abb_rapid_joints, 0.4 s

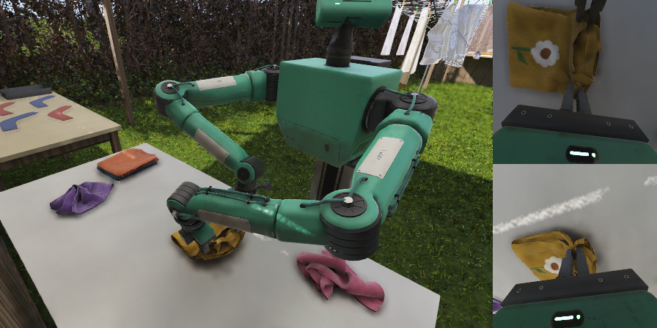R joints 88 17 -117 119 -118 73 106, 434 -28 867, 21 -4 -98, -6 100 -5, 8. L joints 77 14 -96 80 91 -81 -111, 564 -16 870, -21 -5 -98, -6 100 -4, 7. Torso joints 683. Base. Camera 824 465 1461, -57 -66 -49, -76 64 3
T_ROB_R: MoveAbsJ [88.2,17.1,-117.1,119.0,-117.9,73.0,106.1], vmax, fine, tool0;
T_ROB_R: g_MoveTo 8.2;
T_ROB_L: MoveAbsJ [76.6,13.7,-96.0,80.3,91.0,-80.7,-110.8], vmax, fine, tool0;
T_ROB_L: g_MoveTo 7.3;
Set_torso [683.4];
Set_base [0.0,0.0,0.0];

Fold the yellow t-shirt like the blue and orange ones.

T_ROB_R: MoveAbsJ [89.9,18.2,-116.6,120.5,-116.3,73.3,105.6], vmax, fine, tool0;
T_ROB_R: g_MoveTo 6.6;
T_ROB_L: MoveAbsJ [77.7,13.1,-95.3,80.5,91.9,-81.9,-110.2], vmax, fine, tool0;
T_ROB_L: g_MoveTo 6.6;
Set_base [0.0,0.2,0.0];
